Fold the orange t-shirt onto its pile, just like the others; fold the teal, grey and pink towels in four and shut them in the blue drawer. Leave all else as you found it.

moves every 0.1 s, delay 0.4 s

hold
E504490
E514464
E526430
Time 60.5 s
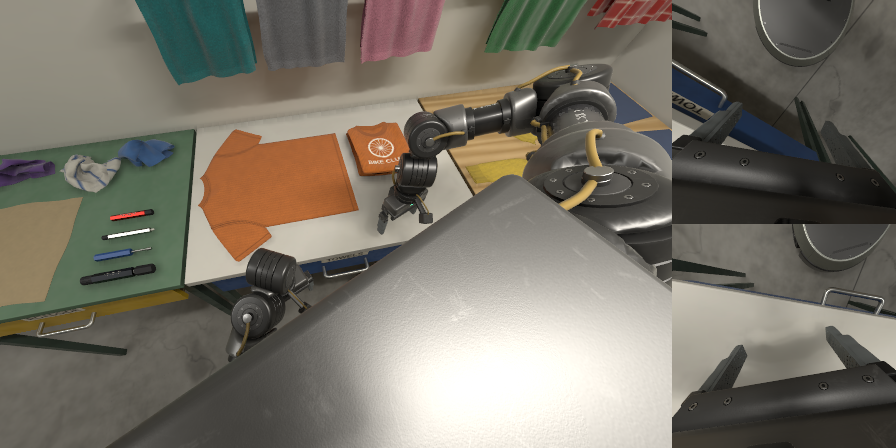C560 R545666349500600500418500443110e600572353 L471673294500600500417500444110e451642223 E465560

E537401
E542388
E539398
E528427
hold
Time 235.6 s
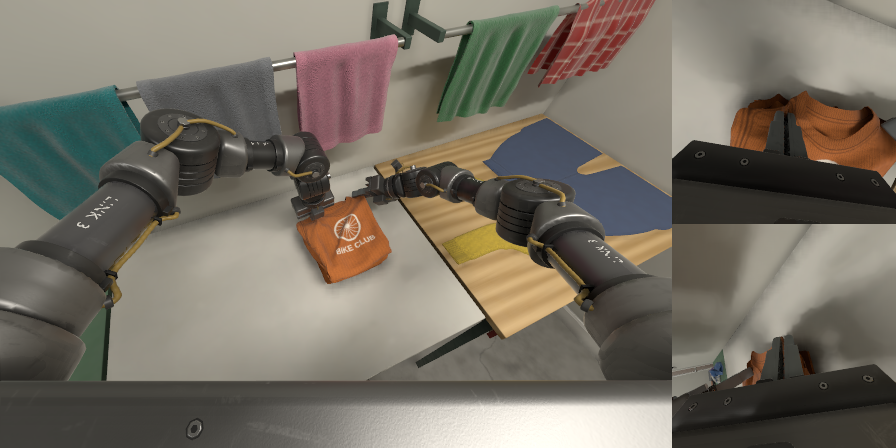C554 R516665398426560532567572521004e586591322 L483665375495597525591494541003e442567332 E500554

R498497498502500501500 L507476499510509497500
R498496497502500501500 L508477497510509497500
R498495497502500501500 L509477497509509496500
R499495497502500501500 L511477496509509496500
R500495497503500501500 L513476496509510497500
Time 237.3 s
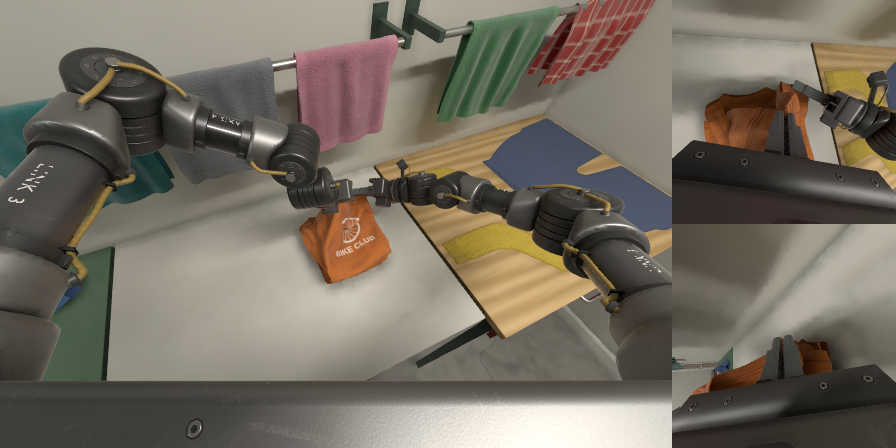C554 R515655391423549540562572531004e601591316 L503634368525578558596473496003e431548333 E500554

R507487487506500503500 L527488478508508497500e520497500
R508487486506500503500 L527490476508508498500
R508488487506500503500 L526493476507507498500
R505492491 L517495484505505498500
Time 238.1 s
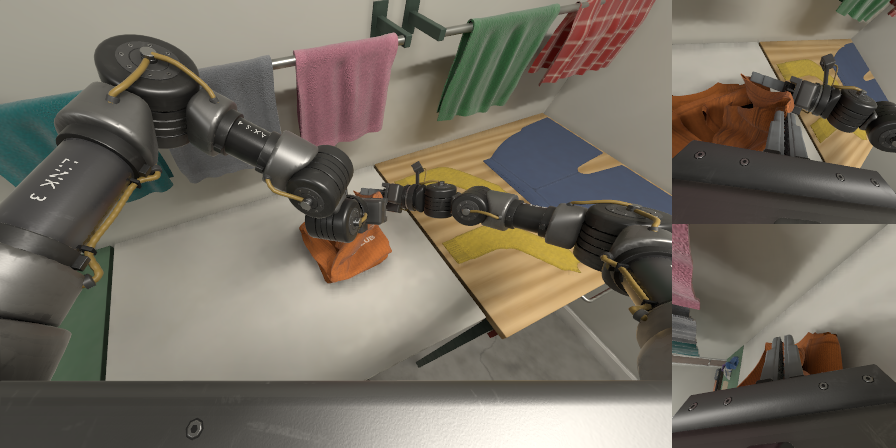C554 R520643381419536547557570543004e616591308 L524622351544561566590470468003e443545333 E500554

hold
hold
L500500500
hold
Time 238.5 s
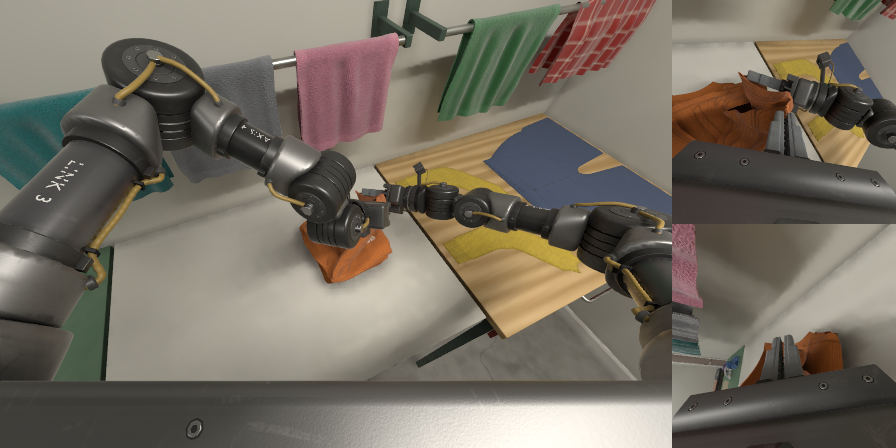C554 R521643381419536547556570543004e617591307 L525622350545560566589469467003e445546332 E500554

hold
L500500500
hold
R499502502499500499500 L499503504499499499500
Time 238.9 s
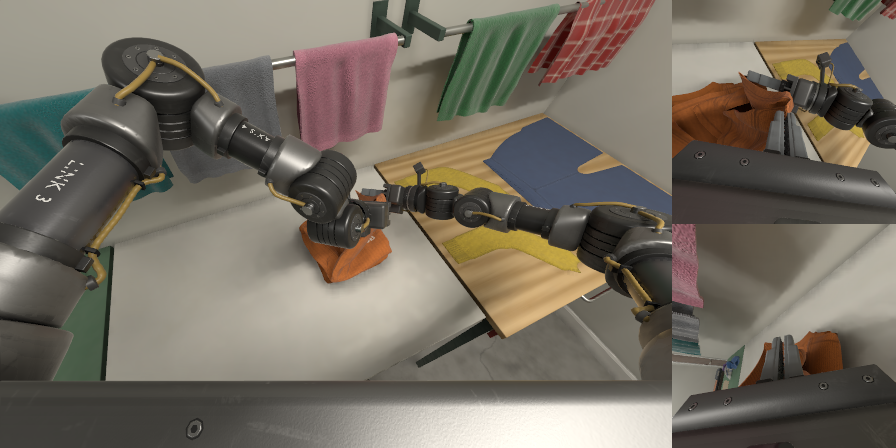C554 R521643381419536547556570543004e617591307 L525621350545560566589469467003e445545333 E500554

R496507506497499498500 L495509510497497497500
R494511510496499498500 L492513515495496495500
R494513511495499498500 L490515517495496494500
R494513510495499497500 L491514517495496494500
R495512508495499497500 L492514516495495494500e484509500
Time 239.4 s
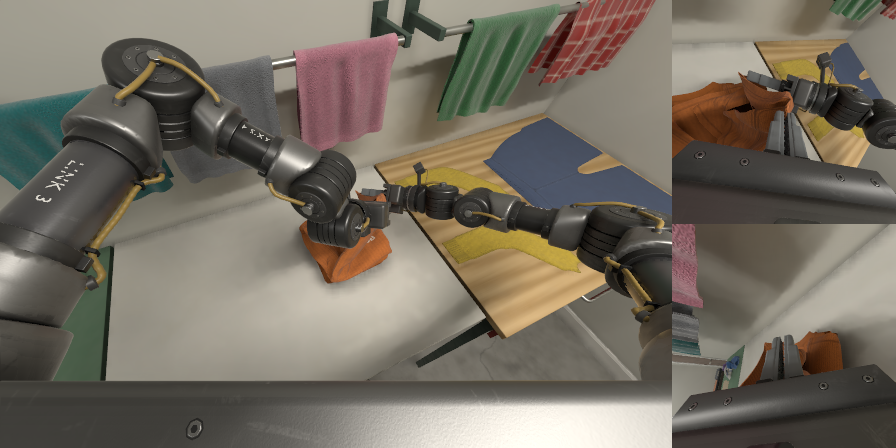C554 R521643381419536547557570543004e616591307 L525622350545560566589469468003e444546333 E500554

R495511507495499497500 L492513515494495494500e484508500
R496510506495499498500 L492513514495496495500
R496511506495499497500 L489514514494496495500
R495510506496499498500 L487513514494495494500
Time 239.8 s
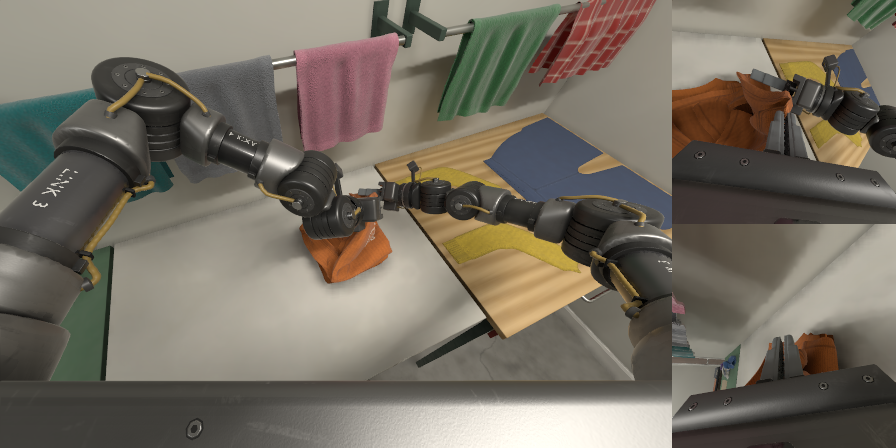C554 R519648385420541543558571539004e611591311 L522627357545561565589461475003e437551333 E500554

R496510506496499498500 L483512513494494493500
R495510505496499498500 L480512510494494493500
R496509505496500498500 L477511508494495493500
R495509504496500498500 L474512507494495494500
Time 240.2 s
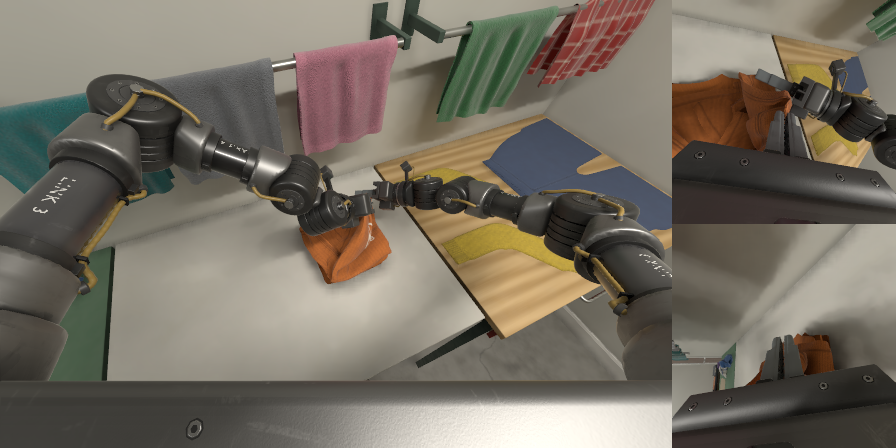C554 R517653388421547539560572535004e605591314 L518634363545563563587453484003e431556333 E500554

R496508504496500498500 L473513506494495494500
R496506503496499497500 L475513505494494493500
R497505503496499498500 L476513504494494493500e477509493
R497504502497499498500 L478513504494495494500
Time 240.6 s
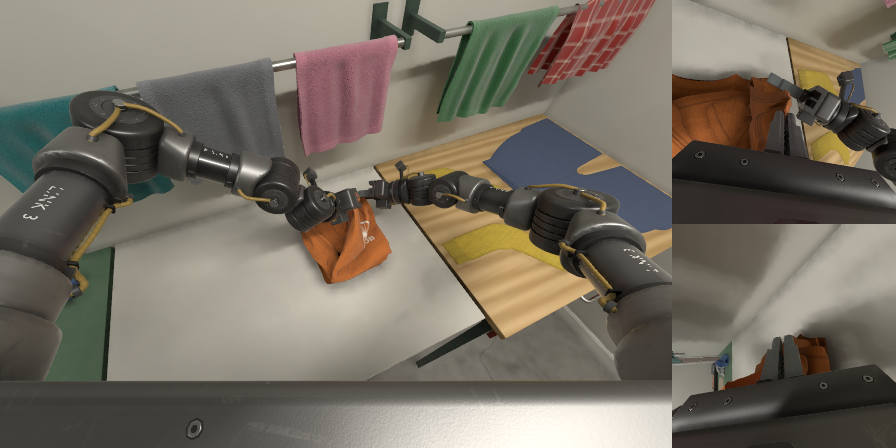C554 R515657390422551535561572532004e599591317 L511639367546564561583444495003e421561332 E500554

R498504502498500499500 L478513503494495494500
R498503502498500499500 L479514502494494494500
R498504502498500499500 L478515501494494493500
R497503502498499499500 L479515501494494493500
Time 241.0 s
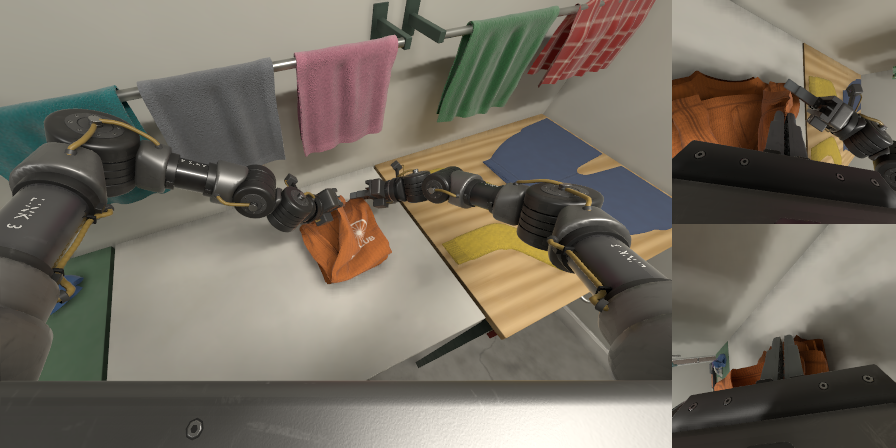C554 R514660391423555532563572529004e594590319 L501644369548565559578437507003e411565329 E500554

R498502501497499499500 L480515500493495493500
R498501500497499499500 L481515501493495494500
R500502500 L482515501495496496500
L483516499498498498500
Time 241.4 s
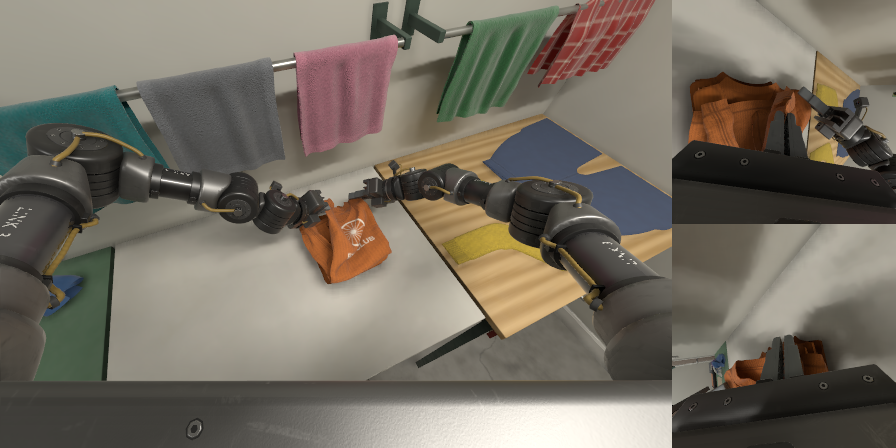C554 R513661392424557530564572527004e591590321 L493649370549566557571432518003e403569326 E500554

R499501500 L484517499e492508494
R499501499 L485517499
L490513499
L494507499
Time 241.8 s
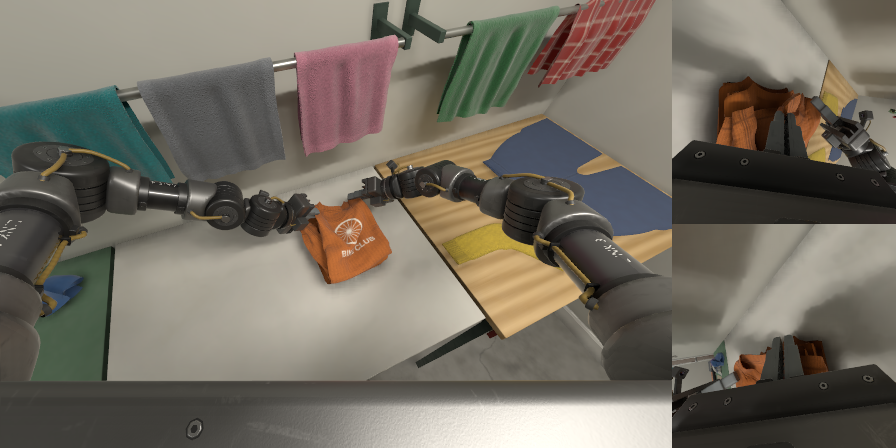C554 R512662393424559527565572525004e588590322 L486655371550567555565429527003e397574322 E500554

hold
hold
hold
hold
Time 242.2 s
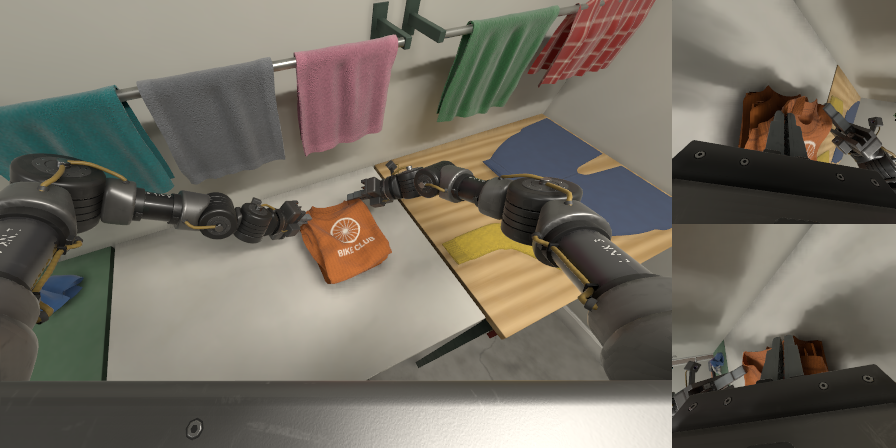C554 R512663392424559527565572525004e588590322 L479662370550567555564428528003e394577320 E500554

hold
R498500499 L498500499
R496500498 L496500498
R494500498 L495501498
R494500498500500500510 L495501498
R495499498500500500506
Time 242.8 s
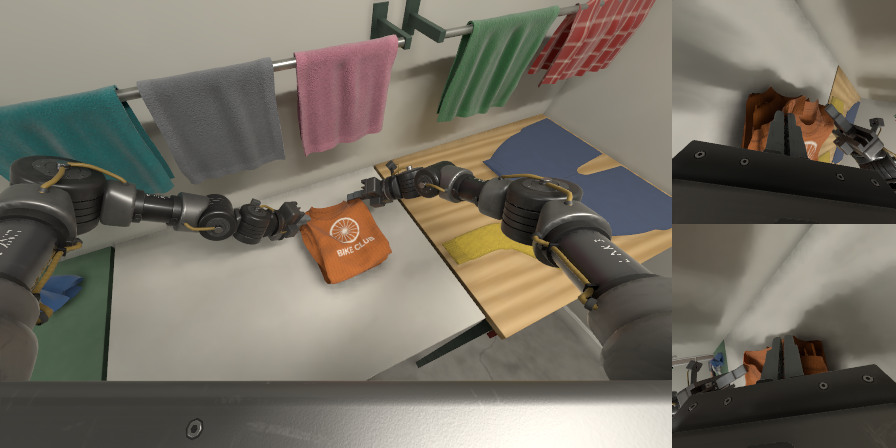C554 R512663392424559527565572525004e588590322 L479662370550567555564428528003e394577319 E500554

R497499498500500500510
R498498499
R499497500
R501497504
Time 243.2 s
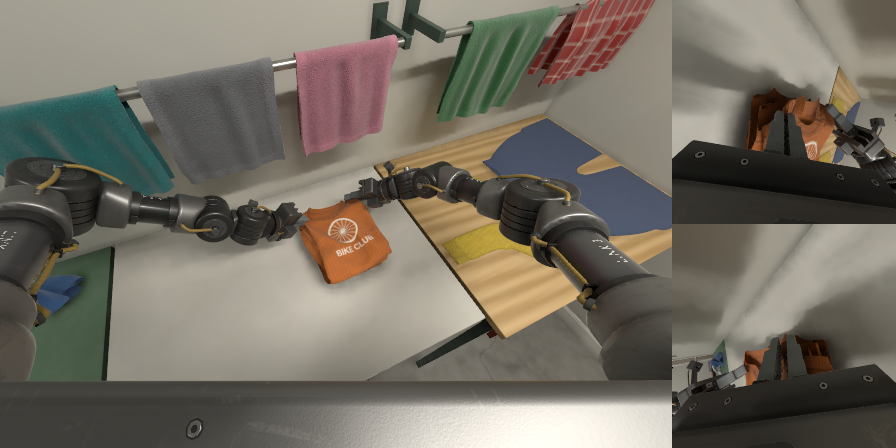C554 R510663392424559527565572525014e587590322 L477662370550567555564428528003e392577319 E500554

R503499508
R504500512
R504500513
R505500513
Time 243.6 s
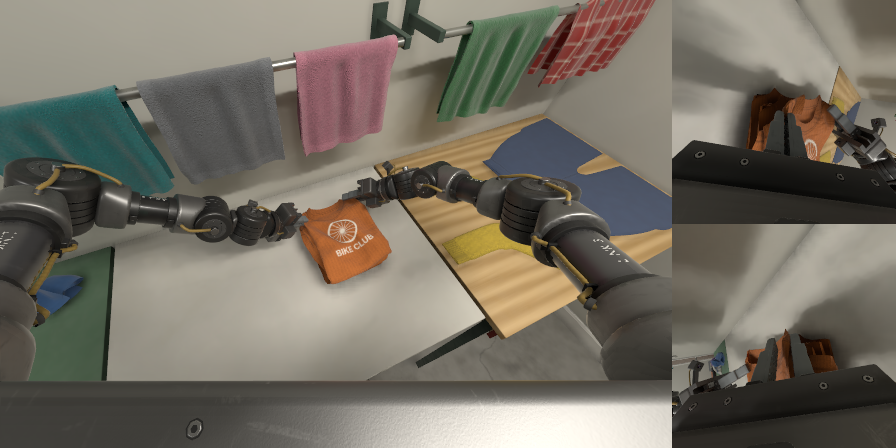C554 R509662391424559527565572525019e587590322 L477662369550567555564428528003e392577318 E500554

R506499511 L500499499500500500510
R514493508 L500499500500500500505
R522486506 L501498500500500500511
R529482505 L502498501
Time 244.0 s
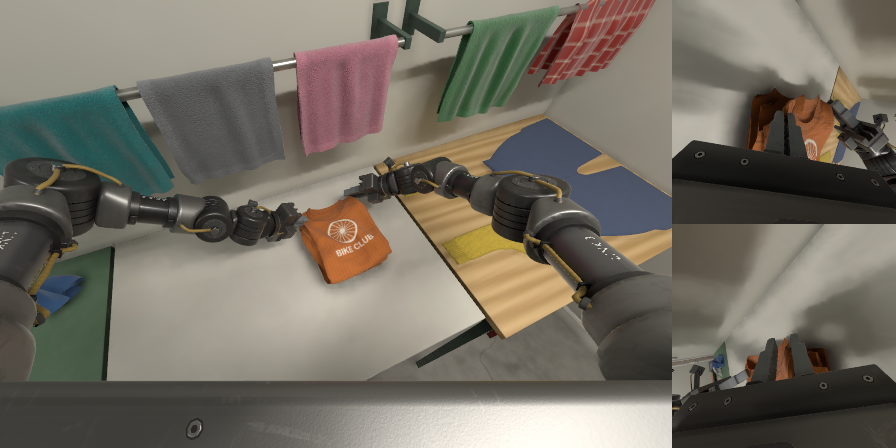C554 R510662396424559527565572525019e584589323 L477662369550567555564428528003e392577318 E500554

R529481504 L503497500500500500515
R528482503 L502497501
R527482503
R521484499 L496499500
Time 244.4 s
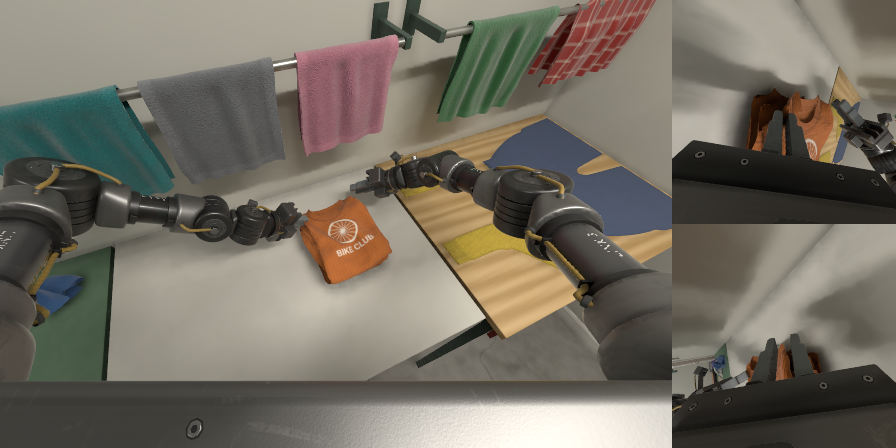C554 R517659399424559527565572525019e584587324 L477662370550567555564428528007e392577318 E500554

R513486493 L490499498
R509487490 L486499497
R509487489 L486499497
R509488489 L487500497
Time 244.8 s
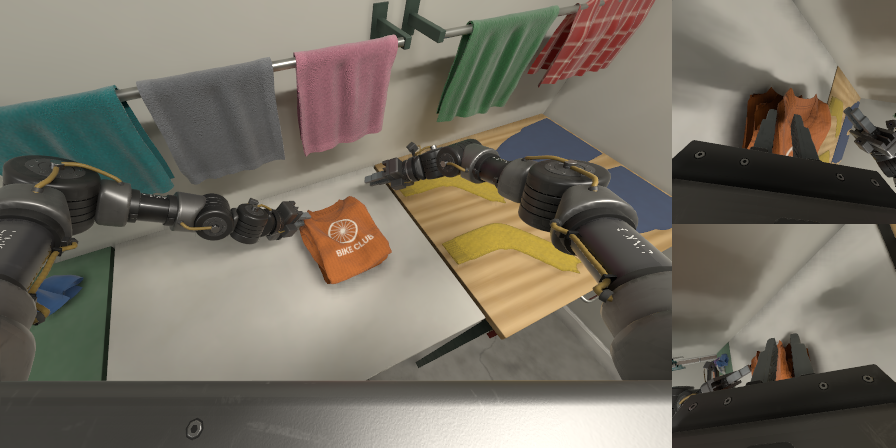C554 R528651401424559527565572525019e593582323 L478661370550567555564428528021e392577319 E500554

R509487490 L485498496
R508487490 L481488489e481488491
R506487489500500500500 L477476481e472478487
R505487488 L474469476
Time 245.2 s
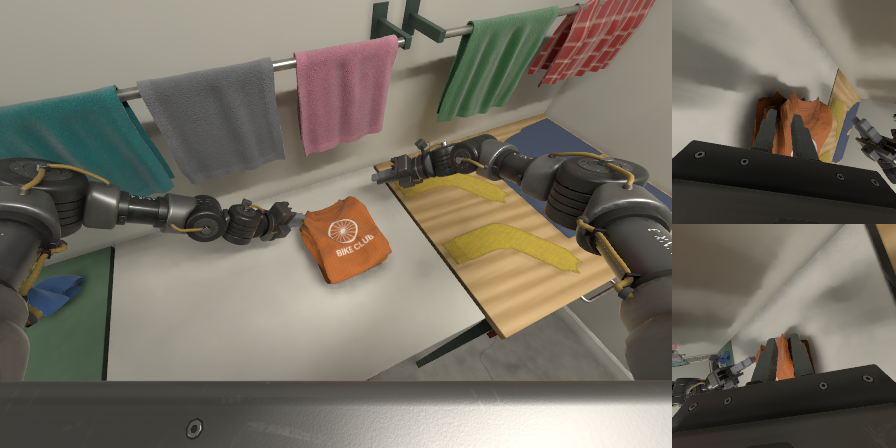C554 R532646397424559527565572525019e602579321 L473661369550567555564428528021e389576317 E500554

R505488488 L474471476
R503492492 L483481484
R501497497
L501500500
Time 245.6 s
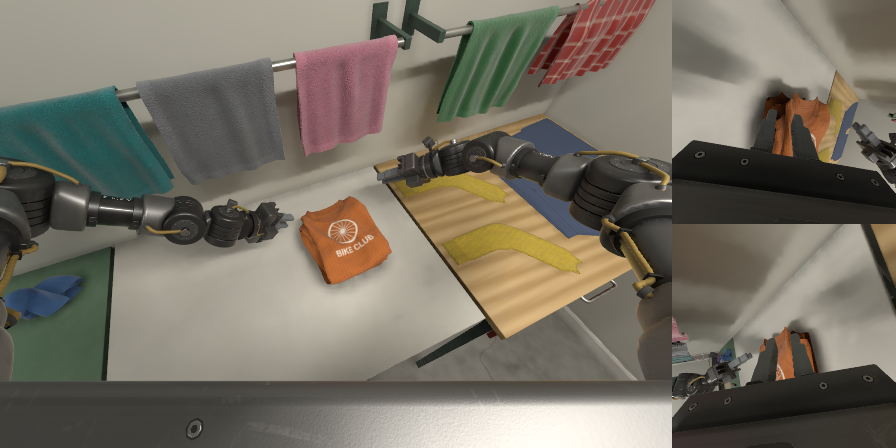C554 R534642393424559527565572525019e609576318 L465655364550567555564428528021e381572313 E500554

L501501502
hold
B498500501
B491500506
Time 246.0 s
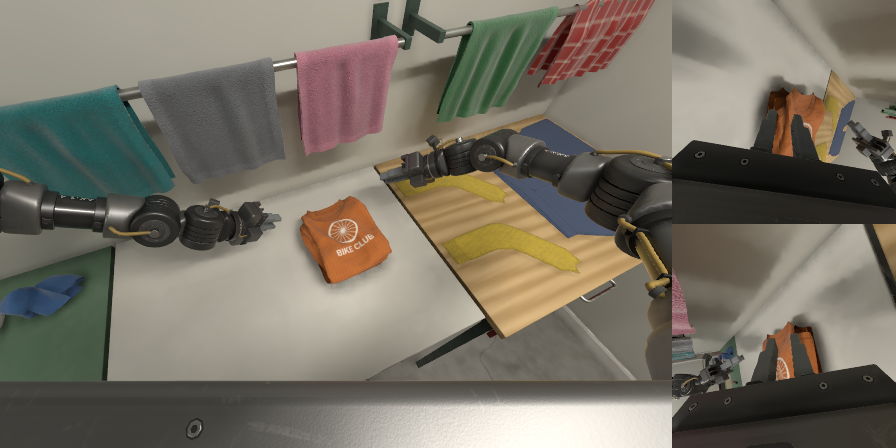C554 R536638391424559528565572525019e614574317 L459648359550566555564428528021e373566308 E500554

B480500513
B469499521
R498497496 B459499527
L498497495 B450499532
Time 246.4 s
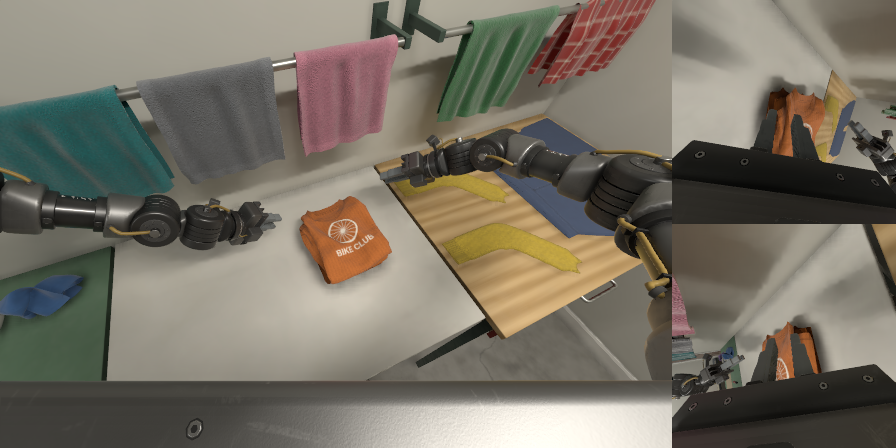C554 R536639390424559527565572525019e614574316 L459649359550567555564428529021e372566308 E500554

B443498535
B437498541
L500500500500499500500 B432497544
R500499499 B429497544
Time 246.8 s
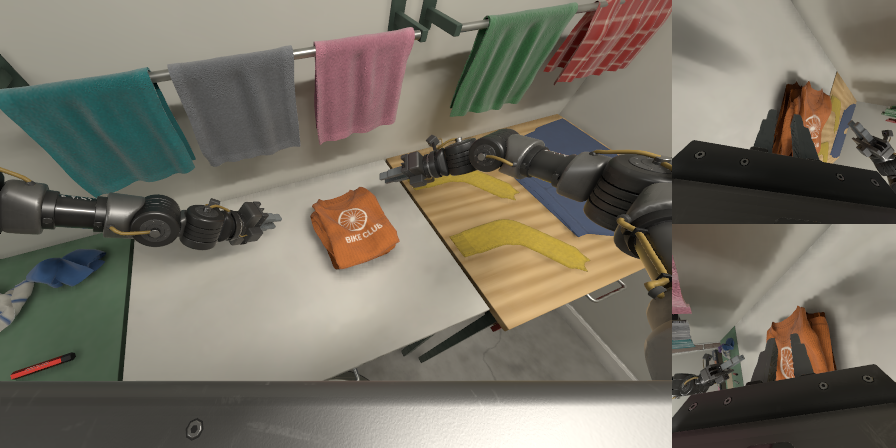C554 R535639390424559527565572525019e614574317 L459649358550567555564428529021e373566311 E500554

B428497546
B428497545
B430497544
B433497542
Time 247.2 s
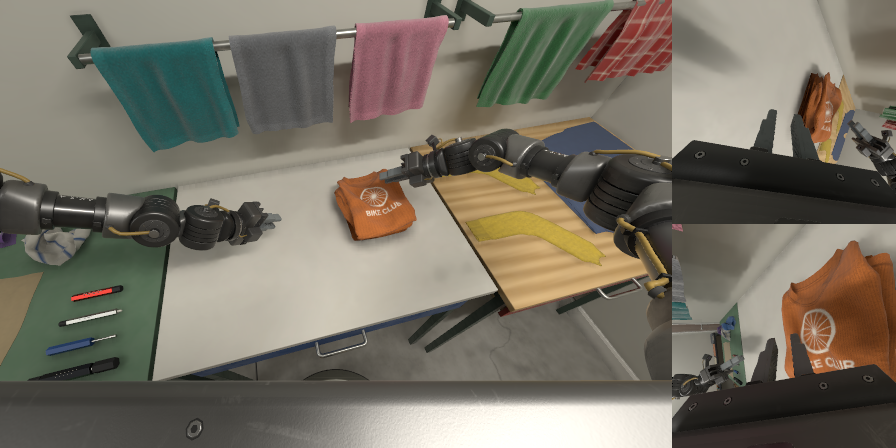C554 R535639390424559527565572525019e615574318 L459649358550567555564428529021e374566313 E500554

B440498538
B446498534
B455498528
R501502502 B463499523
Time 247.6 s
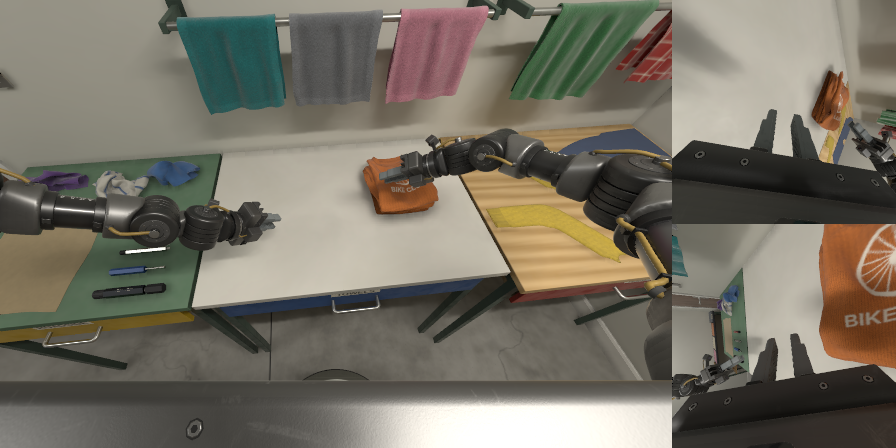C554 R535639391424559527565572525019e615574319 L459649359550567555563428529021e374566313 E500554

L501501502 B474499515
R503502502 L502501502 B485499508
hold
R502502503
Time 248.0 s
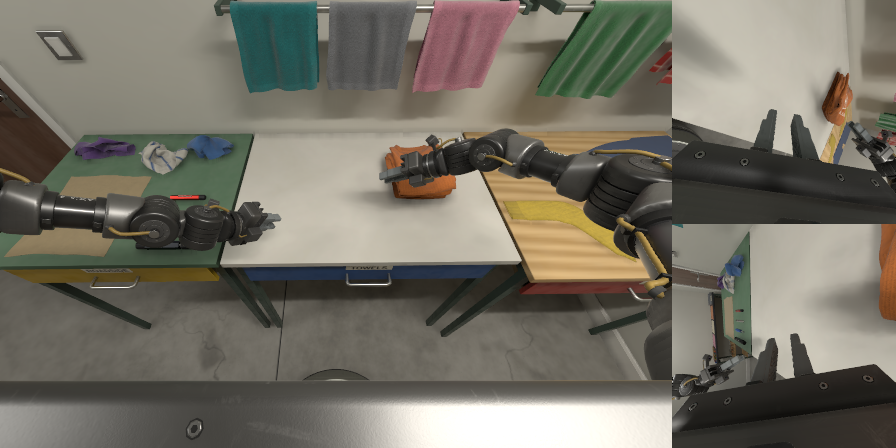C554 R535638391424559527565572525019e614574318 L459648359550566555563428529021e373566311 E500554

hold
hold
hold
hold
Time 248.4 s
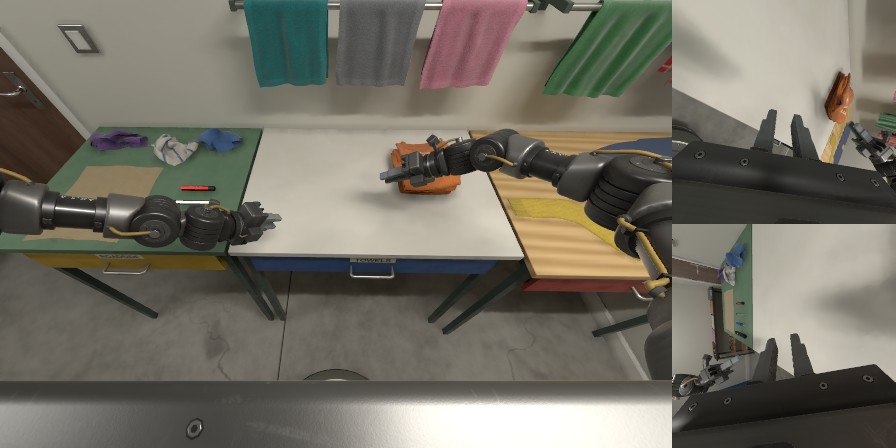C554 R536638391424559528565572525019e613574317 L459648359550566556563428529021e372566308 E500554

hold
hold
R500502487498507501503 L498498500500497499500 B500500500
R499503473497513502504 L495494498500494498503
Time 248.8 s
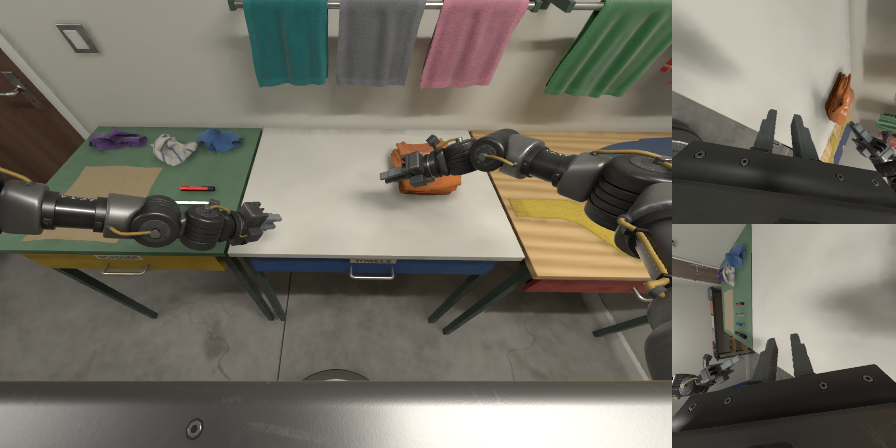C554 R536639391424559527565572525019e614574317 L459649359550567555563428529021e373566308 E500554

R499504463497517503500 L493491496499492497500
R498504464497517504500 L494490496499492497505
R499506466497517504500 L494491499500492497500
R498508469496518504504 L494492500500493498500
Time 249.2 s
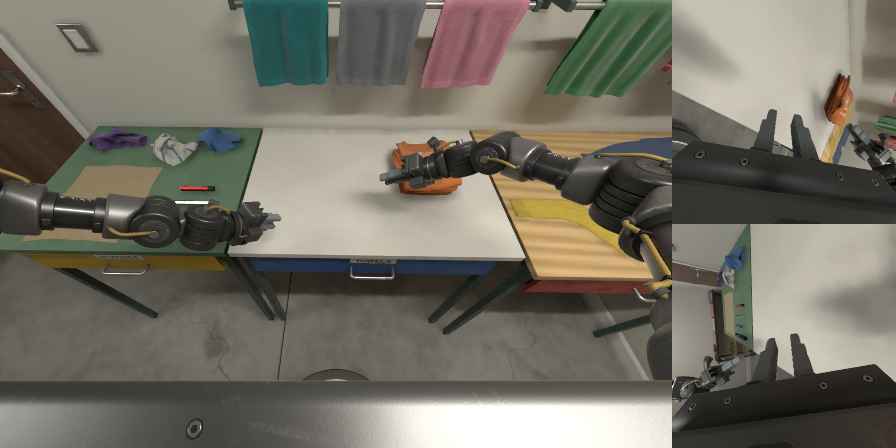C554 R535639389425559529566572523019e615574315 L459648358550567556563428530021e372566307 E500554

R498510471496518503500 L494492500499493498500
R498510471496517503500 L495491499499492497503
R499511472497517503500 L496490498500492497500
R499512473497517504504 L497490498500492497500
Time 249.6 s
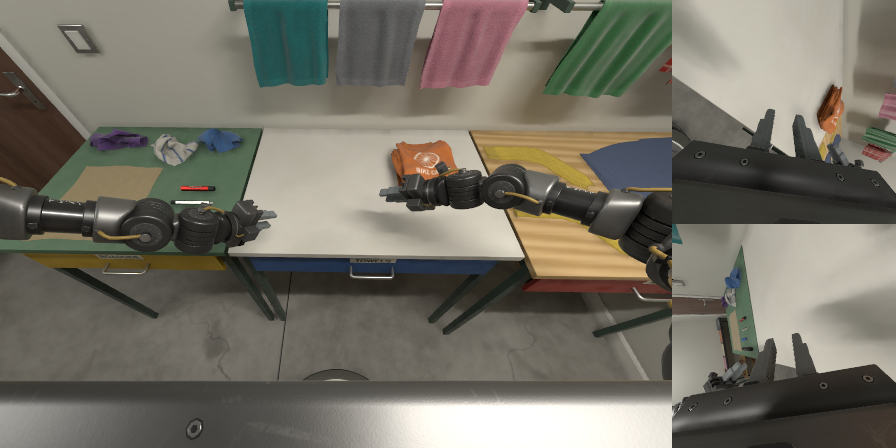C554 R535641374432558545565576502028e626581305 L456645358545565561555426537026e370566305 E500554

R499513475497517504500e500519487 L497489499500492497500
R499513477497517503500 L497490500499492497504
R498514478497517503500 L497490500499493498500
R498514480496517503500 L498489500499493498500
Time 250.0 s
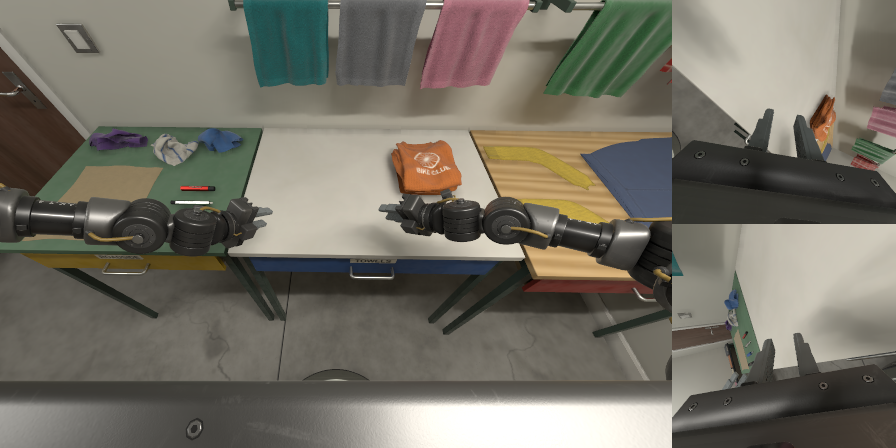C554 R534645364440558556561578485027e630587297 L455642357542564564550425543029e368565304 E500554

R499515480496517503500 L500488500500492497500
R498514481497517503500 L500488501500492497503e504491506
R498517481497517503500 L501489501499492497500
R498518481497517503500 L501488501499492498500
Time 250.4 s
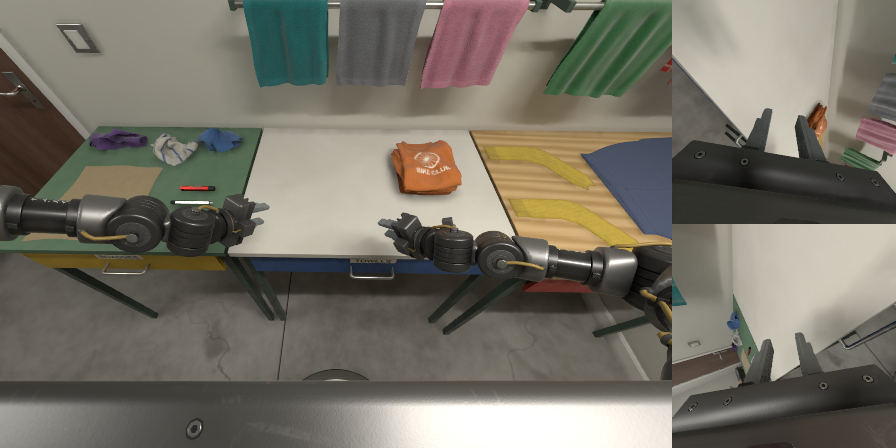C554 R534650355452558566552580468031e630596292 L453637357537563568542423549033e367564303 E500554

R499520482497516503500 L502489500499492498500
R499522482497517503500 L502487500499492498504
R499524484497517503500 L502487500499492497500
R499526485497517503500 L502486500499492497500
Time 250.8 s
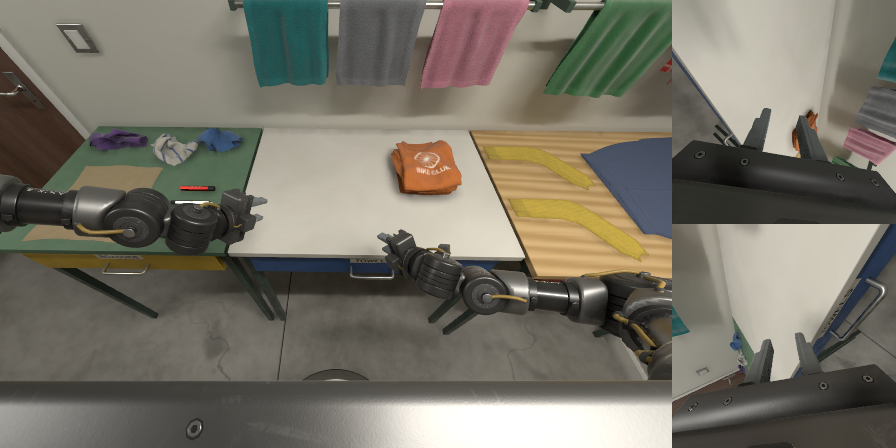C554 R533657346467560573537579452031e625608286 L453632358531562572532422554036e369561305 E500554

R499527488498517502500 L502487500499492497500
R498528490498517502500 L502486501500492498504
R498529493497517503500e459527476 L502486500499492498500
R498530496497516503500e464522473 L501484500499492497500
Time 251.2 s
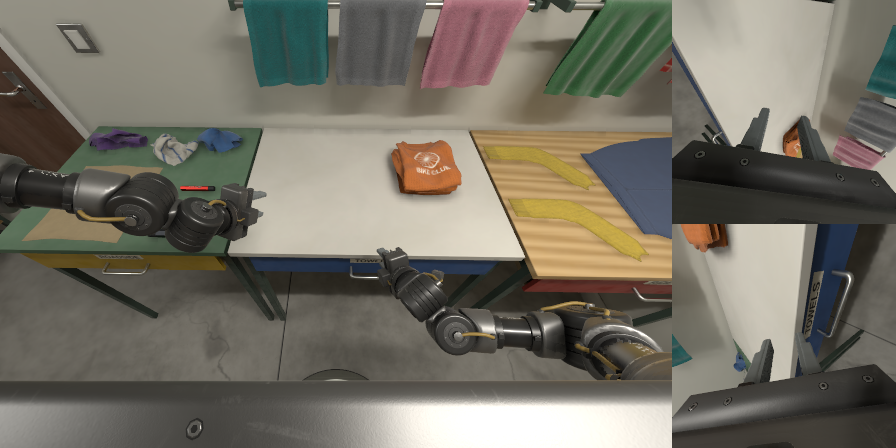C554 R532665339481563576521578441031e613623277 L454627357526562574523422558040e373555310 E500554

R498534498498511501500 L499483501499491497500
R497538500 L498483500499491497500e543462518
R496543502 L498482501499490497500e544466515
R496544503 L499482501499491498500
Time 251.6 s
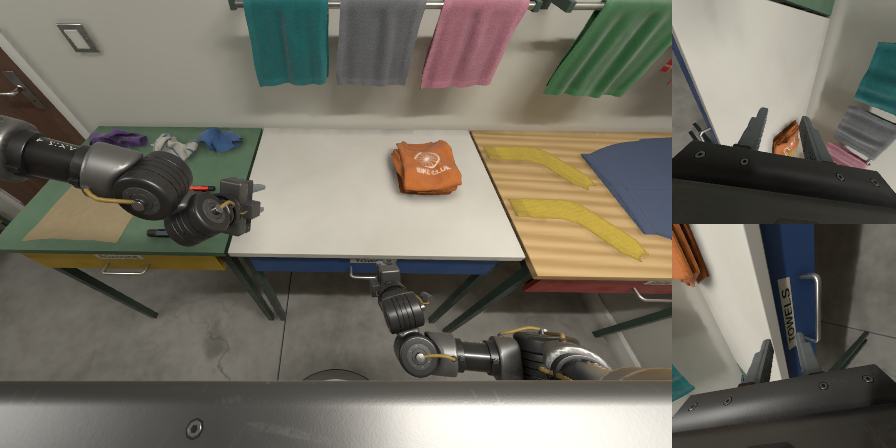C554 R532675335494565576506576435031e597635269 L455622357521562576516421560044e382545317 E500554

R497530502 L500487501500494499500
L499495501500497500500
L498500500
hold
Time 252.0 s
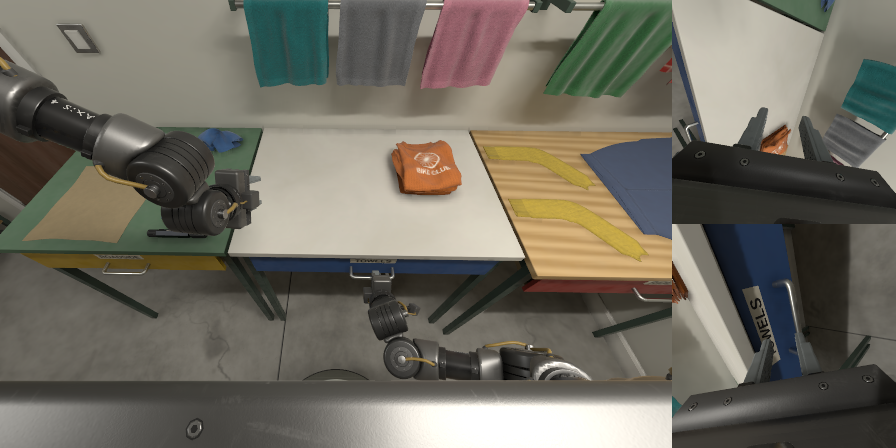C554 R531690335502566575499575434031e590639263 L454616358514562577505421562044e397532323 E500554

hold
R501507508
R502514515500500501497
R502518518
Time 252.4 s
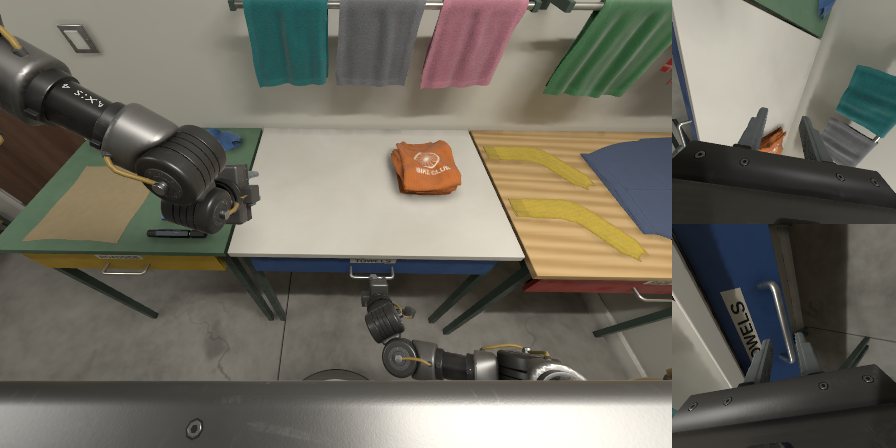C554 R530698335501566575499575434031e589640262 L454612358511562578501422562044e404526324 E500554

R501516516
R500513515
R500511514
R500509511
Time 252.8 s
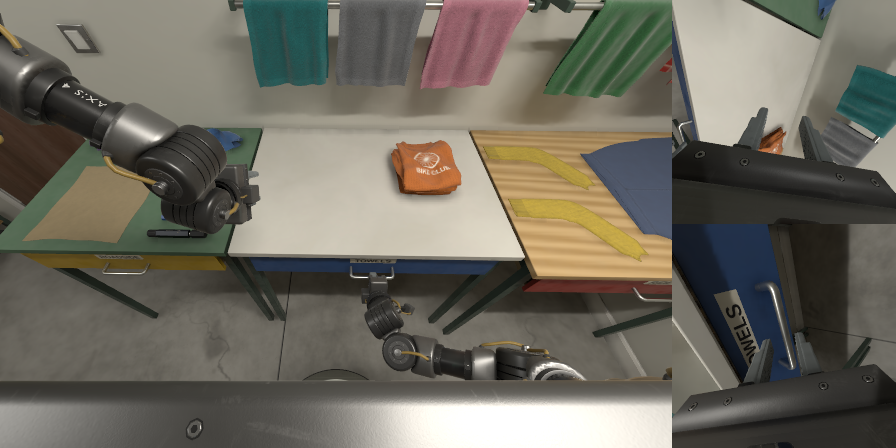C554 R530701339501566575499575434029e588640263 L454612358510562578501422562044e404525324 E500554

R500508508
hold
hold
R500500500
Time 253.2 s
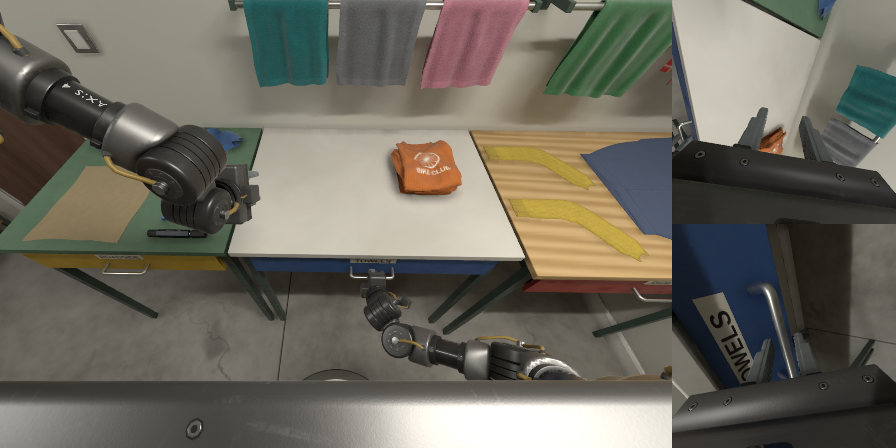C554 R531707345501566575499575434028e586640265 L454612358511562578501422562044e405525324 E500554

R500500500500500500485
hold
hold
hold
hold
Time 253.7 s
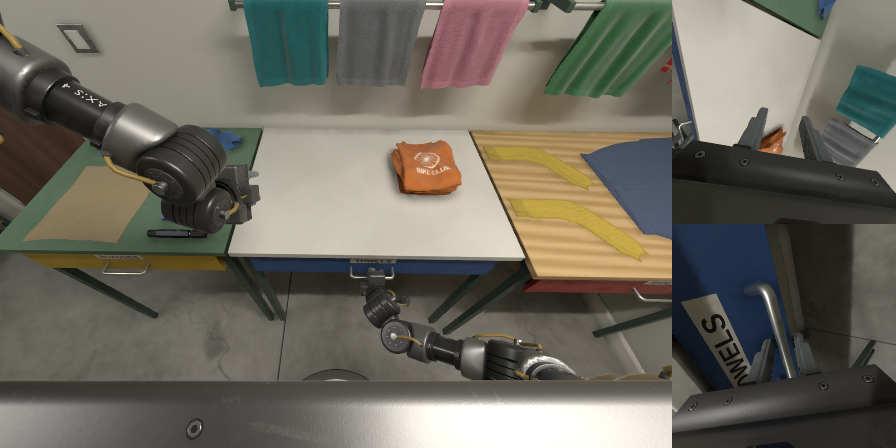C554 R531708347501566575499575434028e584640266 L454612358511562578501422562044e404525324 E500554

hold
R500500500500500500486
hold
hold
R500499500500500500500
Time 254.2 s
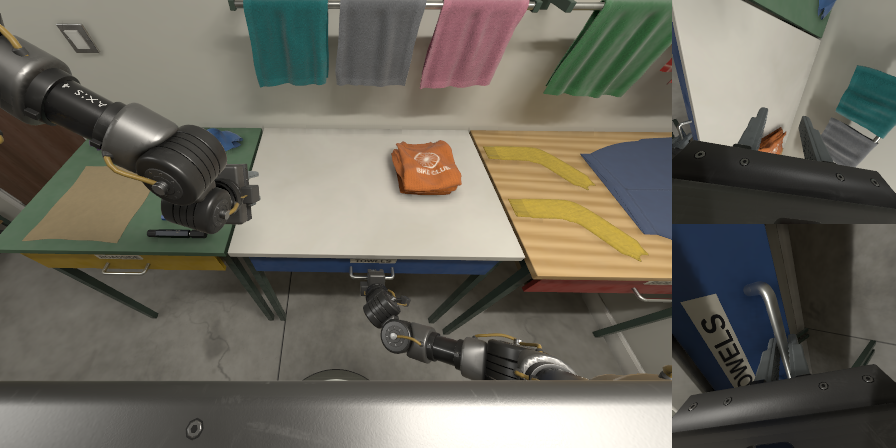C554 R531708346501566575499575434014e584640266 L454612358511562578501422562044e404525324 E500554

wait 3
R500499499
R500499496
R500499493
R500499490
R500499485
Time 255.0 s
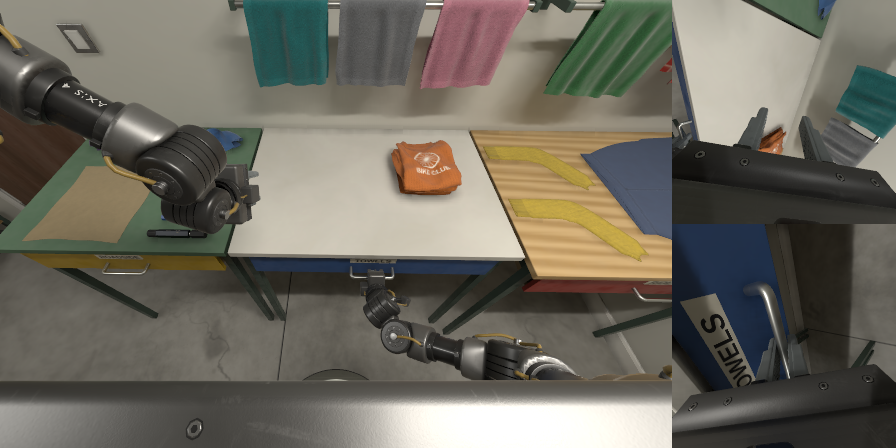C554 R531708346501566575499575434012e584640266 L454612358511562578501422562044e404525324 E500554

R500499481
R500499476
R499499474
R499499470
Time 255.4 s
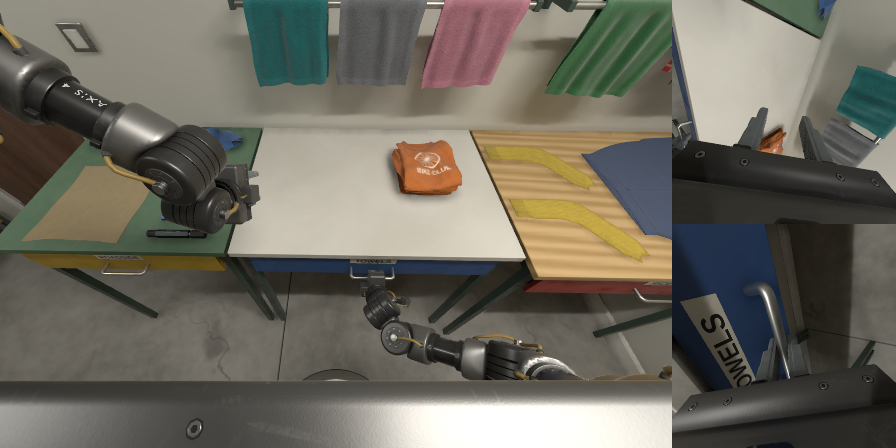C554 R531708345501566575499575434012e585640265 L454613357511562578501422562044e404525323 E500554

R499499466
R499499461e505503483
R499499458
R499500455
